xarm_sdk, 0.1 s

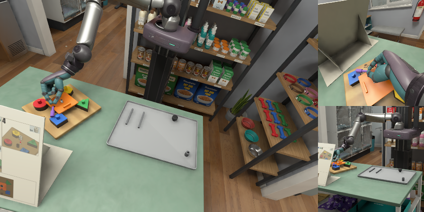R 693 -227 79, 59 39 -71, 55 -84 0, 0, tips 15 38 123, 17 52 124, 6 44 66, -10 42 59, -22 41 53. Base. Camera 997 253 633, -69 -11 -72, -36 91 21
arm.set_servo_cartesian([693.4, -226.6, 79.1, -179.8, -44.9, 33.0])
arm.set_gripper_position(0)
arm.move_thumb(15.2, 38.4, 122.6)
arm.move_index(17.2, 52.2, 123.7)
arm.move_middle(6.4, 44.0, 66.1)
arm.move_ring(-10.1, 41.7, 58.8)
arm.move_little(-21.7, 40.9, 53.4)
base.move(0.0, 0.0, 0.0)

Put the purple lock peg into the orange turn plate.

arm.set_servo_cartesian([693.4, -227.0, 74.7, -179.8, -44.9, 33.0])
arm.set_gripper_position(4)
arm.move_thumb(15.2, 35.8, 124.6)
arm.move_index(16.1, 55.2, 125.7)
arm.move_middle(6.4, 43.6, 71.1)
arm.move_ring(-10.6, 40.7, 62.8)
arm.move_little(-20.7, 39.8, 56.9)
base.move(0.0, 0.1, 0.0)
